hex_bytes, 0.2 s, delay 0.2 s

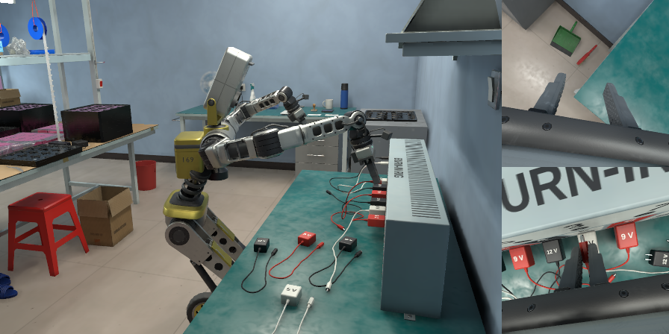R 399 431 1355, 36 93 -11, -30 1 -95, 10. L 266 399 2090, 54 84 10, 19 0 -98, 54. Base. Camera 605, -1 27 96, 100 3 0

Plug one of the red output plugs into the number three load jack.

8497F981E800800800FFF80080080080080080082B800800800
